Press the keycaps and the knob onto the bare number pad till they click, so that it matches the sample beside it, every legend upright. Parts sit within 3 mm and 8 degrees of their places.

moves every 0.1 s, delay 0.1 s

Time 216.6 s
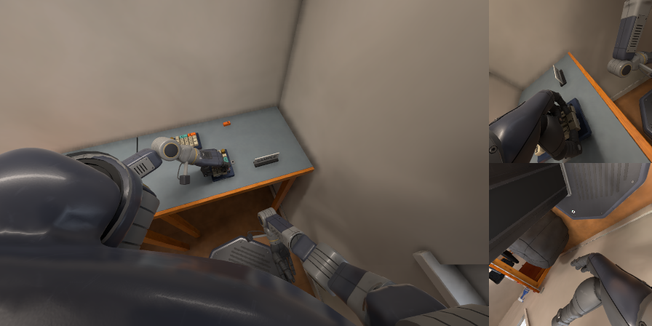C559 R543696237534473410512596476096t515488623i521606624m504606625r487607622l472604602e554629248 L473653329506600502405506468019t518478607i518431608m506456567r490459559l479459553e392596267

hold
hold
Li500503500
L501499498t500499500i500501500
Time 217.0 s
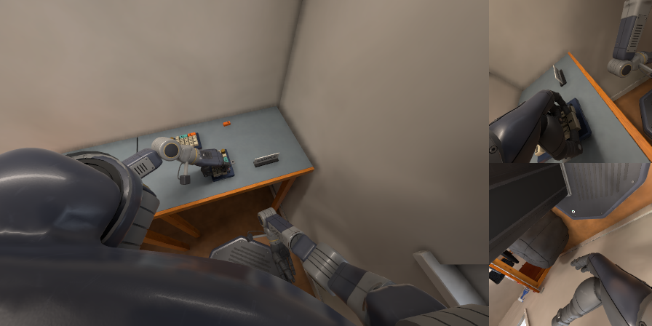C559 R543696237534473410512596476096t515488623i521606624m504606625r487607622l472604602e554629248 L473653329506600502405506468019t518478607i518431608m506456567r490459559l479459553e392596267

Lt500501500i500499500
Lt500503500i500498500
Li500497500
Lt500503500
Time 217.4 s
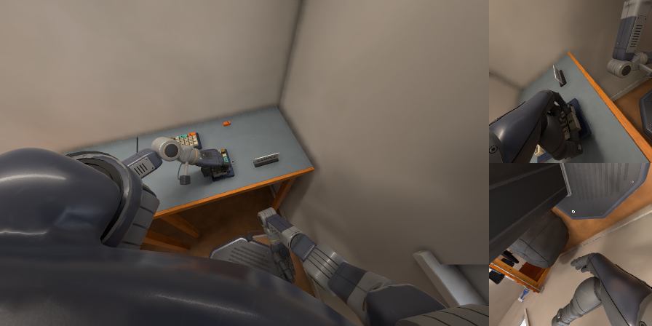C559 R543696237534473410512596476096t515488623i521606624m504606625r487607622l472604602e554629248 L473653329506600502405506468022t518480607i518430608m506456567r490459559l479459553e392596267

Lt500501500
Li500498500
Lt500499500
L501499499
L501498499500500501500
L501495499499500504500m500500501r500500501l500500501
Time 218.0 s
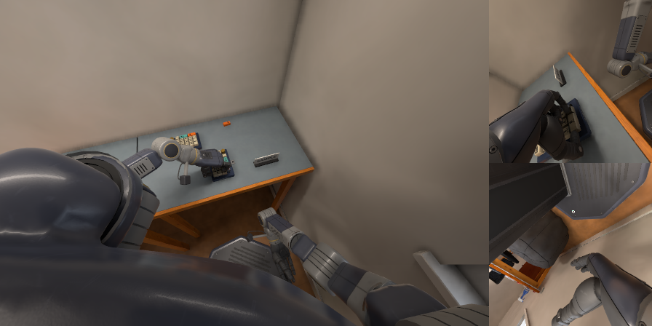C559 R543696237534473410512596476096t515488623i521606624m504606625r487607622l472604602e554629247 L474653329506600502405506468024t518481607i517427608m506456567r490459559l479459553e392595268

L501493499498500506500t499499499i499500500m500501504r500501504l500502503
L501495499499500504500m500501505l500501504
Lt499499499m500500505r500501504
L500499499m500500504r500499503l501501502
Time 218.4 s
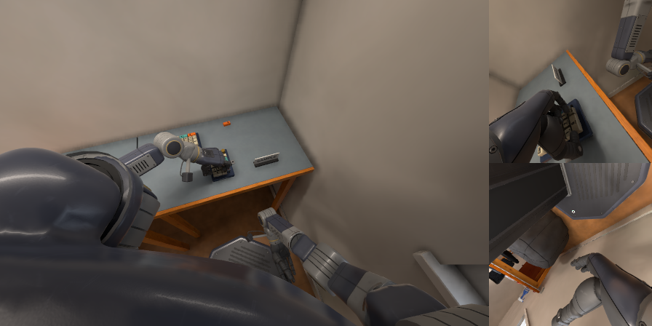C559 R543696237534473410512596476096t515488623i521606624m504606625r487607622l472604602e554629247 L473651329500600500405500468023t517480607i517427608m506457571r490460562l478460557e391594271

Lr500500502l501501502
Lt500496500i501504500m500500502r500500502
Lt500495500i501505500l500500501
L501499499r500500501
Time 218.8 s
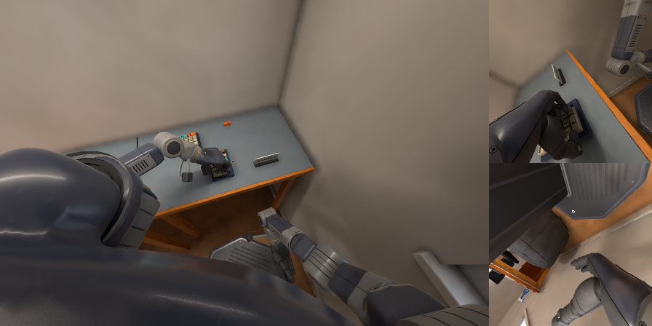C559 R543696237534473410512596476096t515488623i521606624m504606625r487607622l472604602e554629247 L473651329500600500405500468018t517477606i517430608m506456574r490460565l479461559e391594271

Lt500497500i500505500
Li500505500
L500500498t500498500i500505500
Lt501497500i501505500
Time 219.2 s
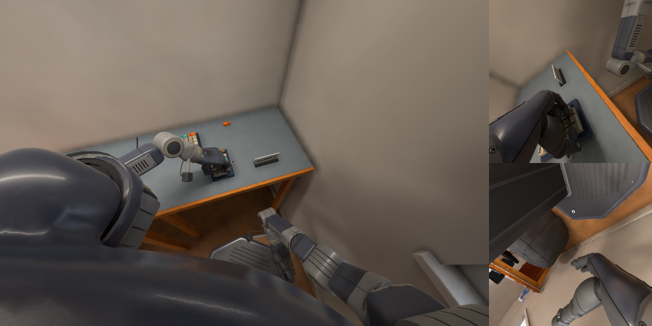C559 R543696237534473410512596476096t515488623i521606624m504606625r487607622l472604602e554629247 L473651329500600500405500468013t517474606i517435608m506456574r490460566l478461559e391594271

L501500499t501497500i501505500
L501500499t500496500i500505500
Lt500496500i500505500
L500501499t500496500i501505500
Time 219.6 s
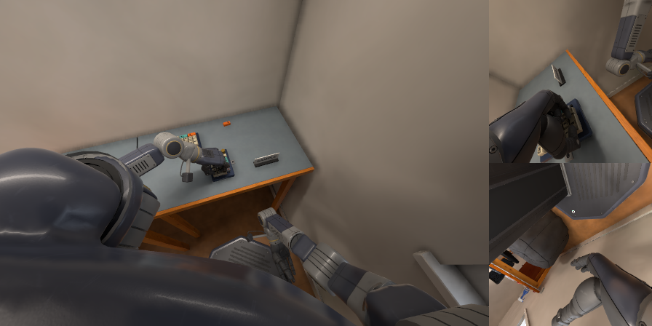C559 R543696237534473410512596476096t515488623i521606624m504606625r487607622l472604602e554629247 L473651329500600500405500468006t518470607i518441608m506456574r490460566l478461559e391594271

Lt500496500i501505500
Lt500496500i501505500
Lt500496500i500505500
L501500499t500497500
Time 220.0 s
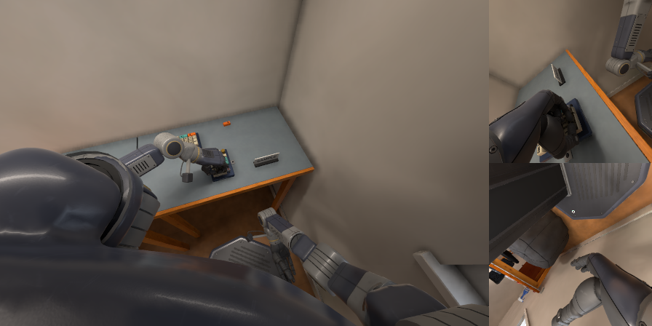C559 R543696237534473410512596476096t515488623i521606624m504606625r487607622l472604602e554629247 L473652329500600500405500468000t518465607i519447608m506456574r490460566l478461559e391594271

L501502499t500497500
L501503499t500497500
L500507499t500495500
L500512498t500495500
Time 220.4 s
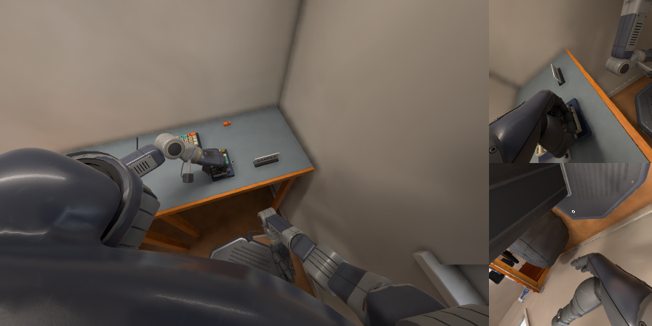C559 R543696237534473410512596476096t515488623i521606624m504606625r487607622l472604602e554629248 L474653329500600500405500468000t518462607i519449608m506456574r490460566l478461559e392594271

L500517498
L500520498i500500501
L499521498
Lt500498501
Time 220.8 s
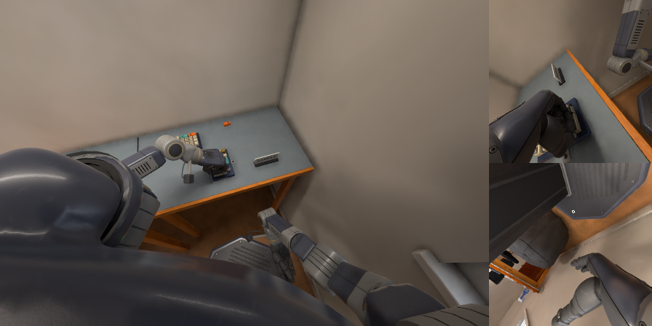C559 R543696238534473410512596476096t515488623i521606624m504606625r487607622l472604602e554629249 L474654331502600501405502468000t517460604i520449605m506456574r490460566l478461559e392596272

Lt500499502
Lt500502502i499498503
L499517498t500501502i499498503m500500499
L499504498t500506504i499492504
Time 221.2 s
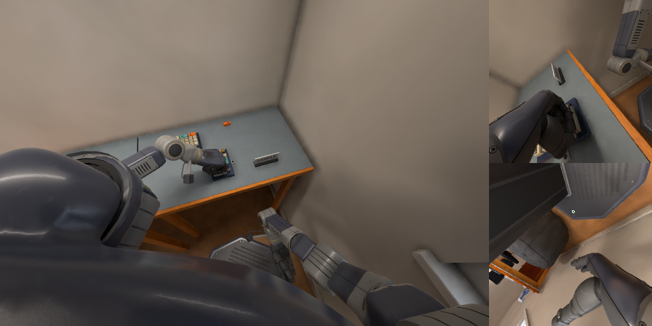C559 R543696238534473410512596476096t515488623i521606624m504606625r487607622l472604602e554629249 L474654330502600501405502468000t517461603i520449604m506456574r490460566l478461559e392596272

L499491499t499514505i497481505
L501487506501500501500t497521504i496475503m500500501
L502488515503500501500t497518501i497480500
L502493529505499501500t499511500e504497522
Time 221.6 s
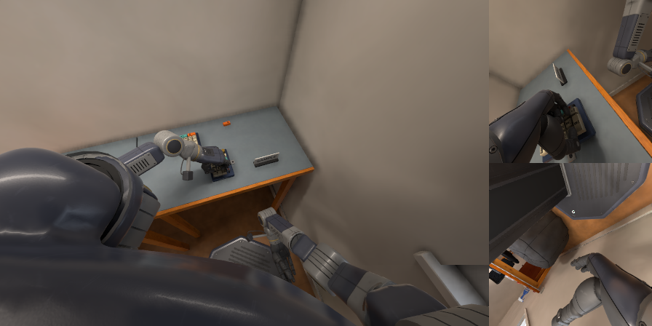C559 R543696237534473410512596476096t515488623i521606624m504606625r487607622l472604602e554629247 L474650333500600501405500468023t515479608i516426608m506456574r490460566l478461559e392594274

L503496543507498501500t500505499e507498529
L504498555508498501500
L504499562509498502500t501500499
L505500567510498502500e519499540
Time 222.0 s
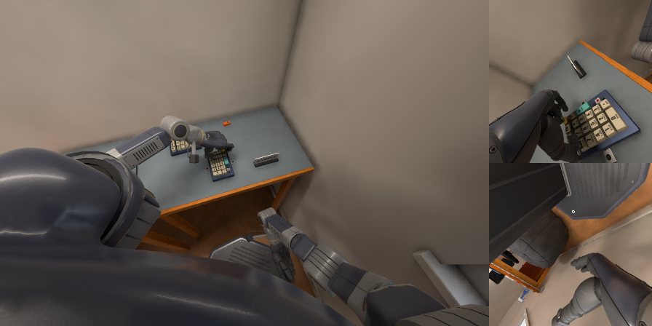C559 R543696237534473410512596476096t515488623i521606624m504606625r487607622l472604602e554629247 L474649352498599510406502466030t515484607i516422607m506456575r490460566l478461559e395594284

L505501569510498502500e523497542
L505503568510498501500e526498539
L504505565510498501500e528499535
L503508558509498502500e529501530
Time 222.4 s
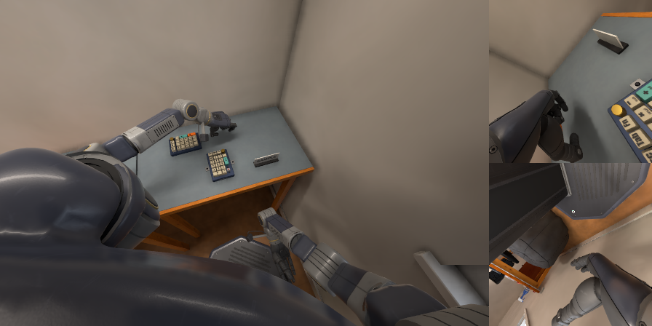C559 R543696237534473410512596476096t515488623i521606624m504606625r487607622l472604602e554629247 L476651386495597525407504463029t516483607i516422607m506456575r490460566l478461559e407593305

L503510549509499502500e528502525
L503513535507499502500
L501514522
L500510509502500500500
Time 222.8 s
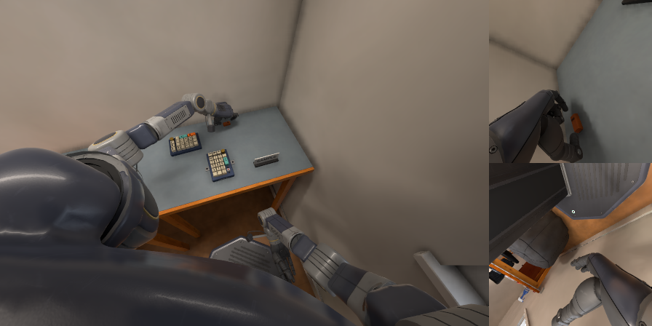C559 R542696237534473410512596476096t515488623i521606624m504606625r487607622l472604602e554629247 L477656403492594532408505462029t516483607i516422607m506456575r490460566l478461559e418594313

L500503502502500500500
hold
hold
hold
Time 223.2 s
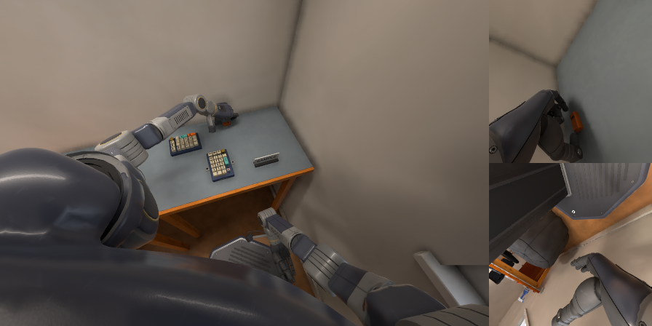C559 R543696237534473410512596476096t515488623i521606624m504606625r487607622l472604602e554629247 L477657404492594534408506462029t516483607i516422607m506456575r490460566l478461559e418595314

hold
hold
L501498498
hold
L501499499
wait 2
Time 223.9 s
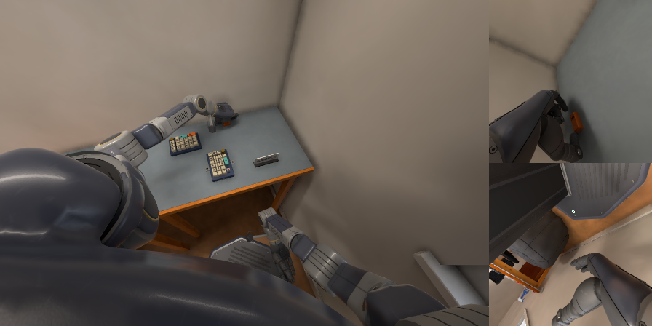C559 R543696237534473410512596476096t515488623i521606624m504606625r487607622l472604602e554629247 L477657404492594534408506462029t516483607i516422607m506456575r490460566l478461559e418595314

L501502499500501500500t501495500i501505500
L501506498500502500500
L501505498
L500502499t500497500i500505500
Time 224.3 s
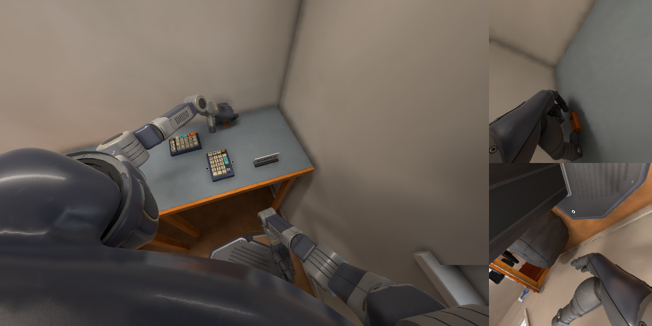C559 R543696237534473410512596476096t515488623i521606624m504606625r487607622l472604602e554629247 L477659404493594534407506464023t517480607i517427607m506456575r490460566l478461559e419596313

Li500505500
Li500505500
Lt500499499i501505500
Lt500500499i500502499m500500499
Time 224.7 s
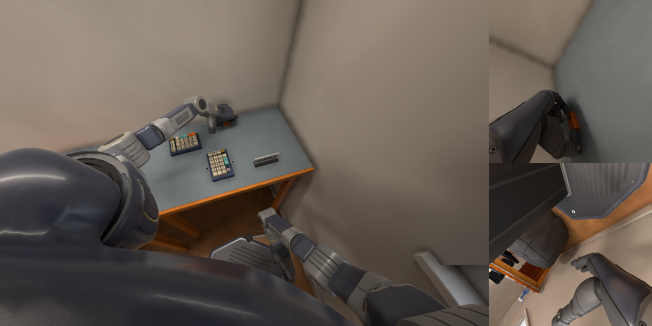C559 R543696237534473410512596476096t515488623i521606624m504606625r487607622l472604602e554629247 L477659404493594534407506464019t517478607i517431608m506456575r490460566l478461559e419596313

Lt500498499i500502499m500500497r500500497l501499498
hold
Lt500497499i500504499m500500497r500500497l501500497
Lm500500497r500500497l500500498
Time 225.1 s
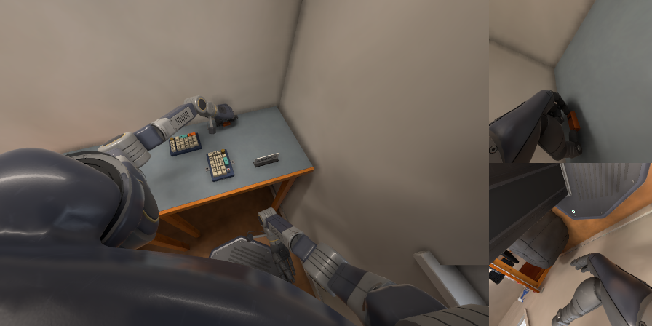C559 R543696237534473410512596476096t515488623i521606624m504606625r487607622l472604602e554629247 L477659404493594534407506464019t517478607i517431607m506456572r490460564l479460558e419596313

Lm500500497l500500498
hold
Li501505499m500500497r500499498l500499498
hold
L501498499
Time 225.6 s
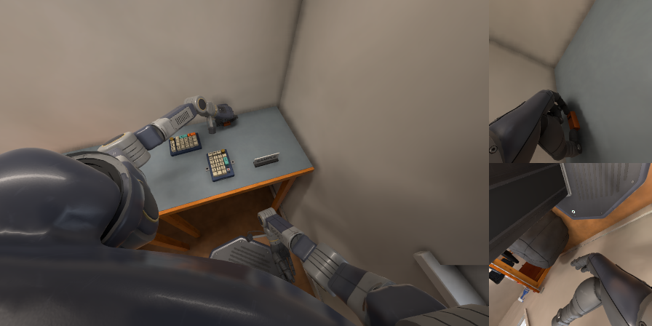C559 R543696237534473410512596476096t515488623i521606624m504606625r487607622l472604602e554629247 L477659404493594534407506464019t517477607i517431608m506456568r490459560l478460555e419596313

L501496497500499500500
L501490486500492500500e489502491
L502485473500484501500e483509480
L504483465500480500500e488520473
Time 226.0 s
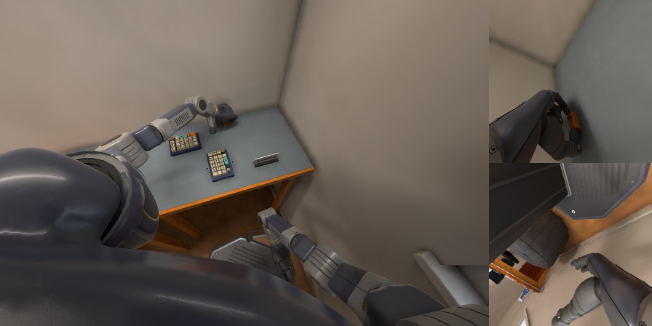C559 R542696237534473410512596475096t515488623i521606624m504606625r487607622l472604602e554629247 L477657401491594533409505459019t517477607i517431608m506456567r490459559l478459554e417596311

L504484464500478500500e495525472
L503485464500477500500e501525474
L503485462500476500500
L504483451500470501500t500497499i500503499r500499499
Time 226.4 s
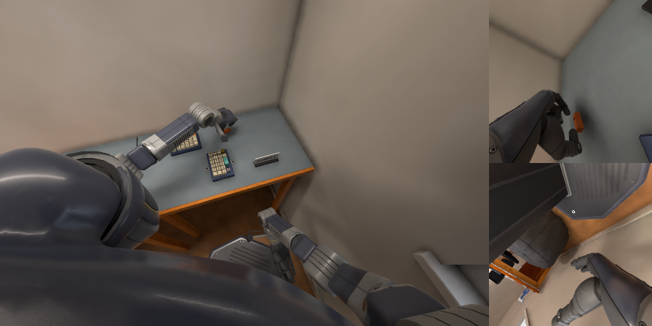C559 R543696237534473410512596476096t515488623i521606624m504606625r487607622l472604602e554629247 L479650384480594528429506430015t517476606i518435607m506456567r490459559l478459554e415608297

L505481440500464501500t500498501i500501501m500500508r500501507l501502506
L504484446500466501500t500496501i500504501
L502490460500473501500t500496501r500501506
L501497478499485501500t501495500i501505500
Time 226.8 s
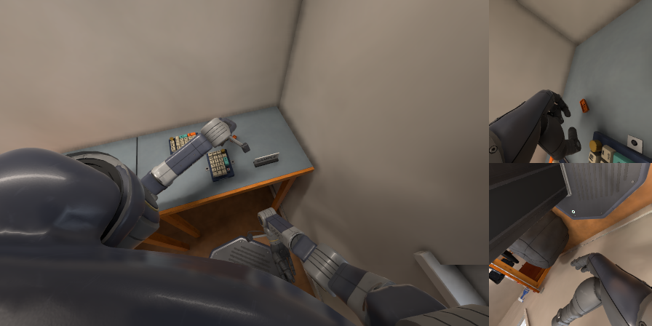C559 R543696237534473410512596476096t515488623i521606624m504606625r487607622l472604602e554629247 L480643365471594518464507407011t517473606i518437608m507457573r490460564l479461558e423619288

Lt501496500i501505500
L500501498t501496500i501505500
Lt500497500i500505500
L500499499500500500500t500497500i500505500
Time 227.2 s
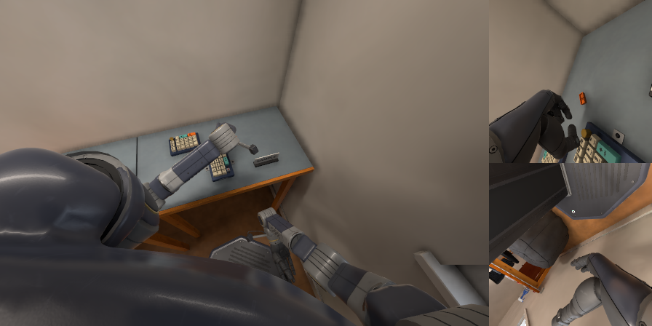C559 R543696237534473410512596476096t515488623i521606624m504606625r487607622l472604602e554629247 L480642359468594513477506403003t518468607i519443608m507456575r490460566l479461560e427621287

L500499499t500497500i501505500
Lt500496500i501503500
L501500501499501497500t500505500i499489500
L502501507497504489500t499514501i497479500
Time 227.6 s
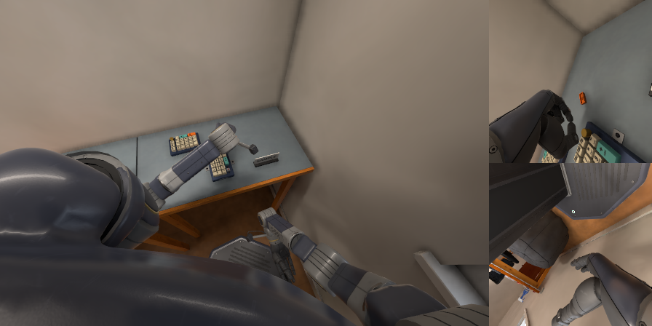C559 R542696237534473410512596476096t515488623i521606624m504606625r487607622l472604602e554629247 L480642359468594513477506403000t518464607i520449608m507456575r490460566l479461560e427621287

L503505514493507480500t497519501i496475500
L505510522488510471500e496501492
L507515527485512466500t498508499i499492499e506504497
L506518529484512465500e513503506
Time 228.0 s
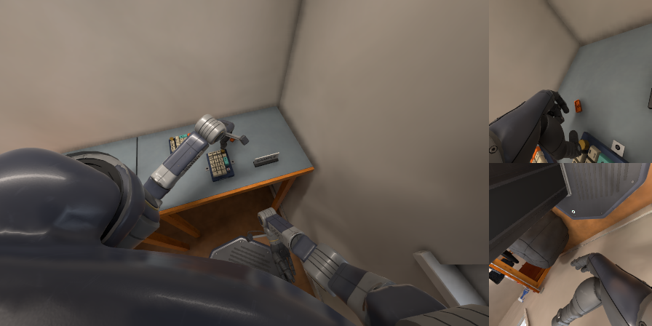C559 R543696237534473410512596476096t515488623i521606624m504606625r487607622l472604602e554629247 L483646366502600501467502406027t515482608i516423608m507456575r490460566l479461560e426622285

L507519528484512466500t501502499e515499519
L507517523486511471500t501501500e510493526
L506515516489508478500
L503508508494504487500
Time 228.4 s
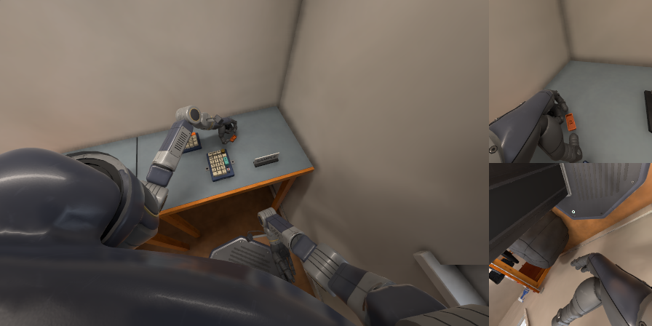C559 R543696237534473410512596476096t515488623i521606624m504606625r487607622l472604602e554629247 L487654376544586475452499412030t516484607i516422607m507456575r490460566l479461560e430619294

L502502502
L501499499
hold
hold
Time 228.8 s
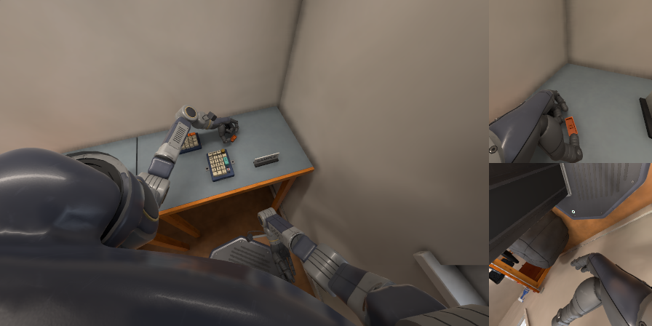C559 R543696237534473410512596476096t515488623i521606624m504606625r487607622l472604602e554629247 L488655378550582471450500414030t516484607i516422607m507456575r490460566l479461560e431619295

hold
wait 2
L500500498
hold
L500499499
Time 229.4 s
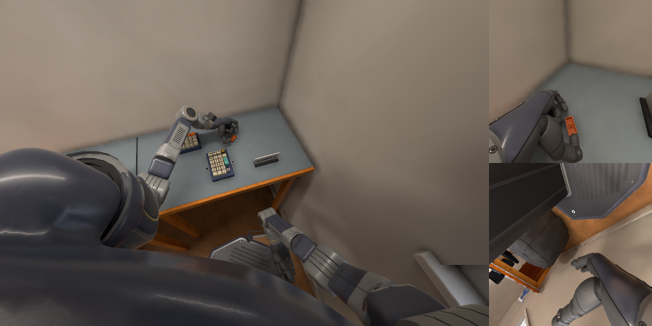C559 R543696237534473410512596476096t515488623i521606624m504606625r487607622l472604602e554629247 L488655377550582471450500413030t516484607i516422607m507456575r490460566l479461560e431619295

hold
L501501499
L502507499
L502510498
L501509498
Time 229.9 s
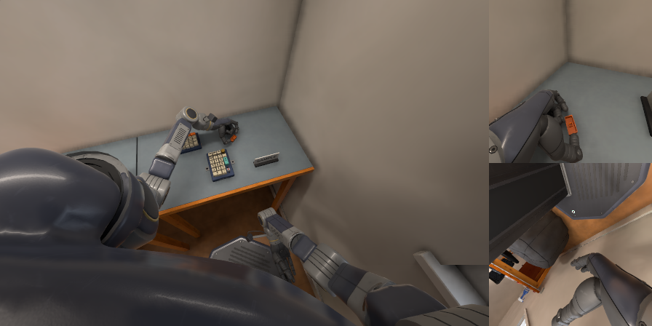C559 R543696237534473410512596476096t515488623i521606624m504606625r487607622l472604602e554629247 L488658377550582471450500414030t516484607i516422607m507456575r490460566l479461560e431619295

L500506499500500500500
L500503499
hold
L501500499
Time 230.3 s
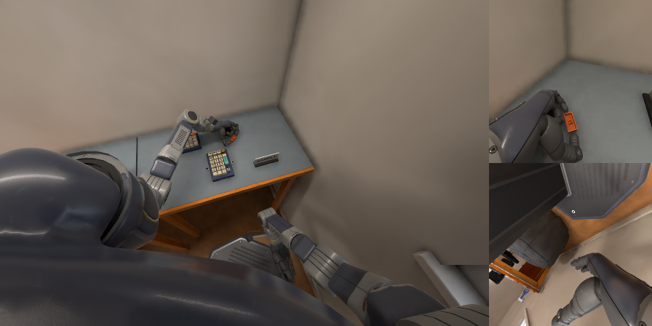C559 R543696237534473410512596476096t515488623i521606624m504606625r487607622l472604602e554629247 L488660377550582471450500414030t516484607i516422607m507456575r490460566l479461560e432619295

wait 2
Lt500498499i500503500
Lt501495499i501505500
hold
Lt501495500i501505500
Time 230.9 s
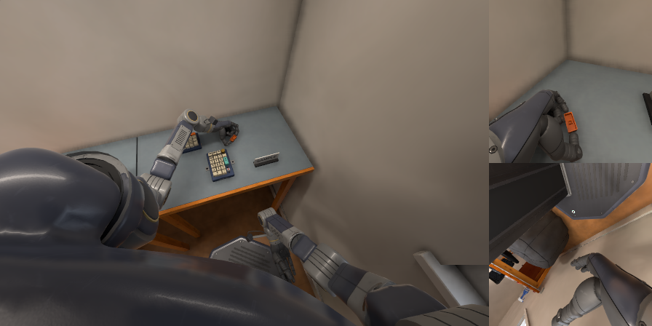C559 R543696237534473410512596476096t515488623i521606624m504606625r487607622l472604602e554629247 L488660377550582471450500414024t516480606i517426607m507456575r490460566l479461560e432619295

Li500505500
Li500505500
Lt500502500i500501500
Lt499499499i500502499m500500498r500500498l500499498
Lt500497499i501503498m500500497r500500497l501500497
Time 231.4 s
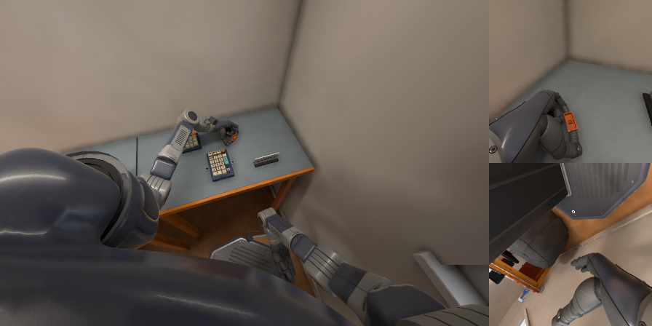C559 R543696237534473410512596476096t515488623i521606624m504606625r487607622l472604602e554629247 L488660377550582471450500414022t517480607i517430608m507456575r490460566l479461560e432619295

hold
Lt501495499i501505499m500500497r500500497l501500497
Lt500497500i500503500m500500497r500500497
Lt500499500m500500497l500500497
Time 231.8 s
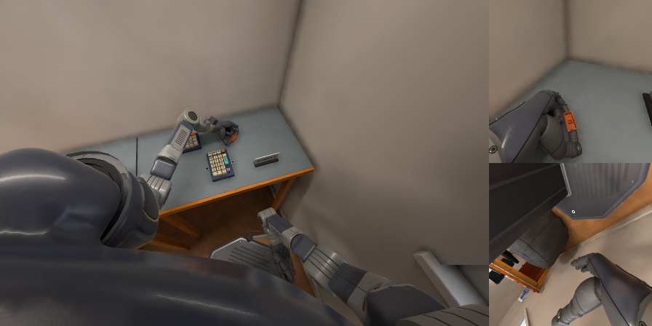C559 R543696237534473410512596476096t515488623i521606624m504606625r487607622l472604602e554629247 L488660377550582471450500414020t517478606i517430607m507456571r490460562l479461556e432619295

Lm500500497r500499498l500499498
Ll500499499
Ll500499500
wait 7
L500497499
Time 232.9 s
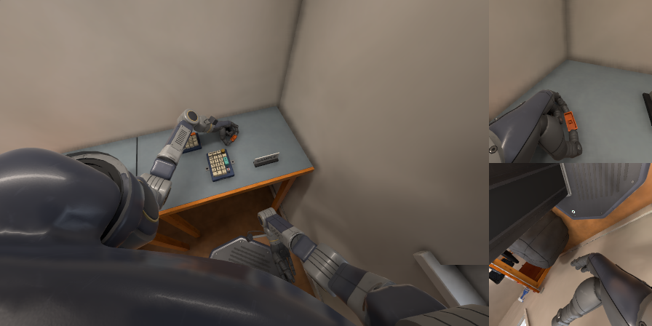C559 R543696237534473410512596476096t515488623i521606624m504606625r487607622l472604602e554629247 L488660377550582471450500414020t517478607i517430608m507456568r490459560l479460554e432619295

L500495499500500501500
L499493500504500506500
L497492501509500514500
L494493502515500526500
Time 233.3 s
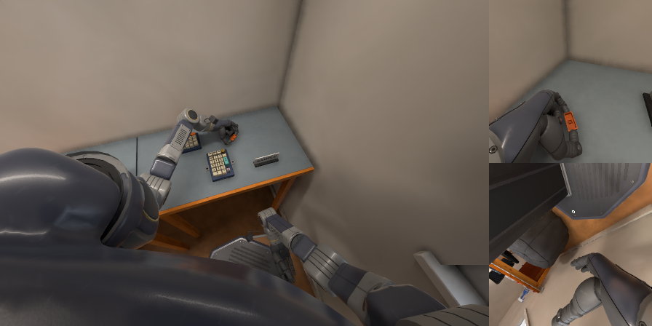C559 R543696237534473410512596476096t515488623i521606624m504606625r487607622l472604602e554629247 L487658378544586475450500414020t517478607i517430608m507456568r490459560l479460554e431619294

L493494504521500536500
L491495506524500541500t499498499e499500499
L490497507525500543500i501504499e503500501
L490499506525500543500t499497499m500500499r499499499l500499499e508503501
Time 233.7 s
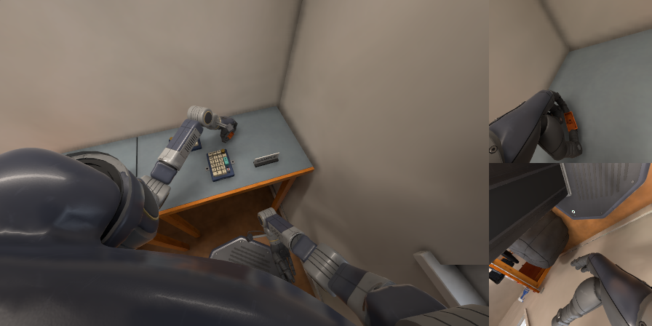C559 R543696237534473410512596476096t515488623i521606624m504606625r487607622l472604602e554629247 L482657381493600504450500413020t517478607i517430608m507456567r490459560l479460554e431620293

L492500505525500541500i501505499m500500498r499499498e511504500
L494501504520501533500t500496498i501505498m500500497l500499498
L496503503514501523500r500499498
L497505501507500513500t500498499i500504499m500499498
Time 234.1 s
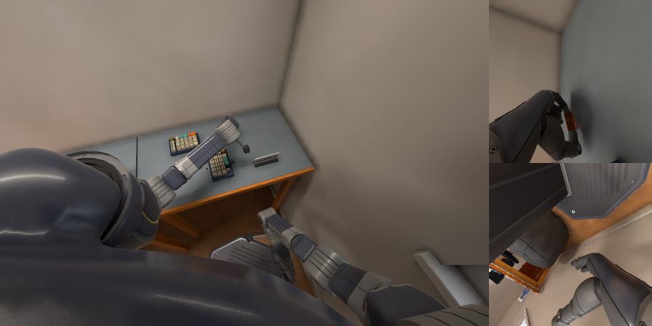C559 R542696237534473410512596476096t515488623i521606624m504606625r487607622l472604602e554629247 L477657385448579531450500414020t516477606i517430608m507456566r490458559l478459553e434621293

L499505500t500499500i500503499m500500501
L500504499m500500502r500500501l500501501
Lm500501503r500501502l501501502
hold
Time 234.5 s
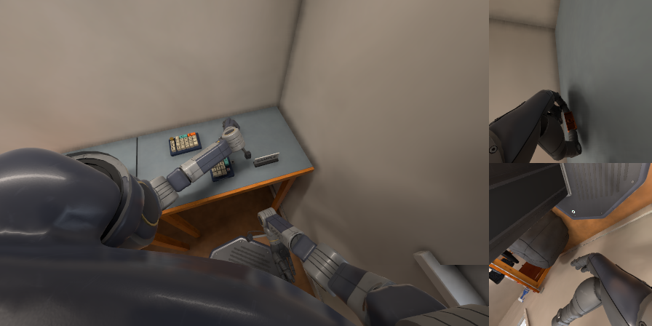C559 R542696237534473410512596476096t515488623i521606624m504606625r487607622l472604602e554629247 L476658385439571536450500414020t516477606i517429608m507456565r490458558l478459552e435622293

hold
hold
Lt500499499i500503499m500500501r500500501
Lt500500499i500501500m500500501r500500501
Lt500501500i500499500m500500499r500500499
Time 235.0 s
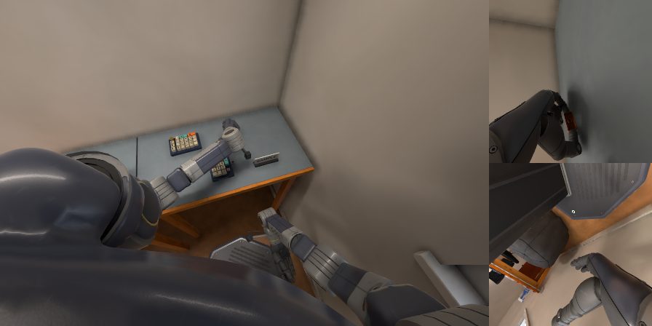C559 R542696237534473410512596476096t515488623i521606624m504606625r487607622l472604602e554629247 L476659385439571535450500414020t517477606i517429608m507456568r490459560l479460554e435622293

Lt500502500i500498500m500500499r500500499
Lt500504501i500497500
Lt499504500i499496499
Lt499505501i499495500m500500503r500500502l500500502
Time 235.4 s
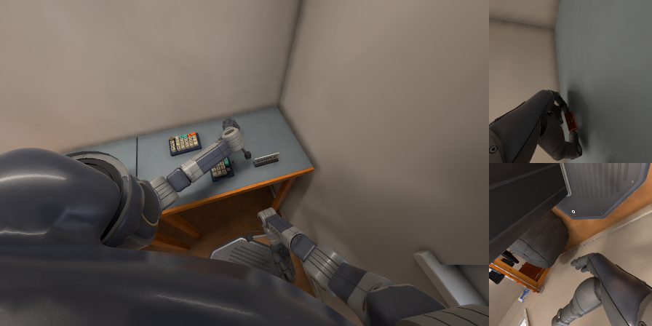C559 R542696237534473410512596476096t515488623i521606624m504606625r487607622l472604602e554629247 L476659385439571535450500414025t516481607i517426608m507456567r490459559l479460554e435622293

Lm500500505l500500503
Lt500502500m500500506
L500499499i500499500r500500502
Lm500500503r500500502l500500502
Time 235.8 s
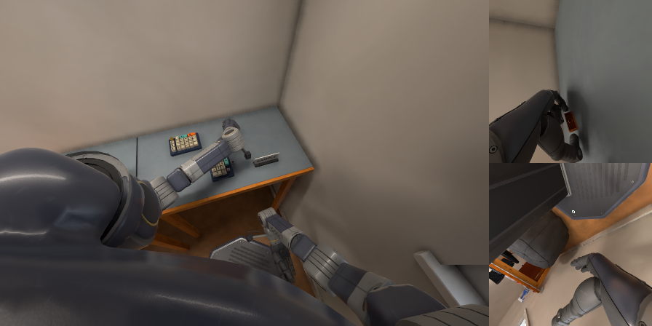C559 R542696237534473410512596476096t515488623i521606624m504606625r487607622l472604602e554629247 L476659385439571535450500414030t516484607i516422608m507457573r490459562l479460557e435622293

L500498499
L500496499r500500502
L500492499r500500502l500501501
L500489499500500499500
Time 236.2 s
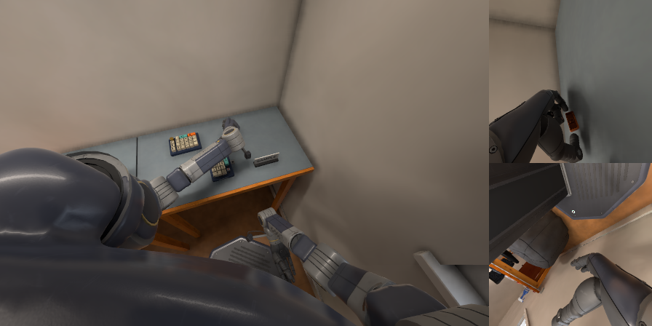C559 R542696237534473410512596476096t515488623i521606624m504606625r487607622l472604602e554629247 L476658385439571535449500414030t516484607i516422608m507457574r490459564l478460558e435622293

L499489499495500491500r500501501
L499491500488500480500r500501501
L498491500482500470500
L498490500479500464500e485491507
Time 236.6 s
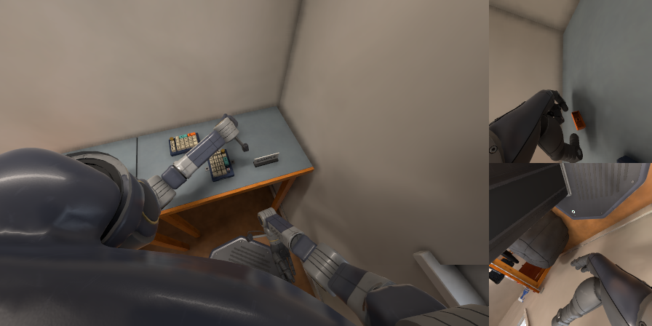C559 R542696237534473410512596476096t515488623i521606624m504606625r487607622l472604602e554629247 L476654385460589522450499414030t516484607i516422608m507457574r490460566l478461559e432620293

L499490500481500466500e486490508
L500492500484500472500
L501495499490500483500
hold
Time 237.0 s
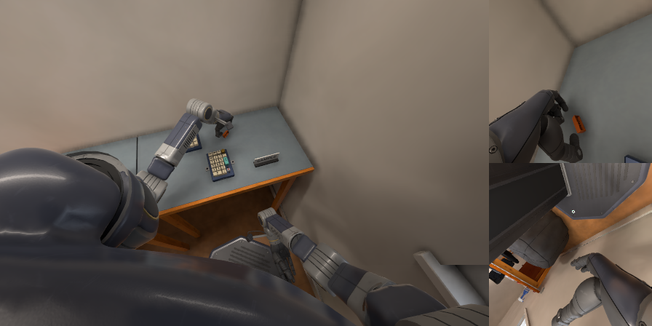C559 R543696237534473410512596476096t515488623i521606624m504606625r487607622l472604602e554629247 L477652385498600501450500414030t516484607i516422608m507457574r490460566l478461559e428618295

hold
hold
L499501499491499485500
L497503500483498471500
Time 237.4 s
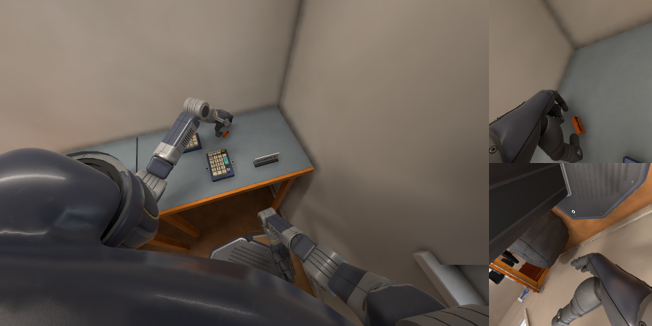C559 R542696237534473410512596476096t515488623i521606624m504606625r487607622l472604602e554629247 L478652384508600495450500414030t516484607i516422608m507457574r490460566l478461559e428617296

L496508502481497465500
L498513501482497466500
L499509500489498478500
hold
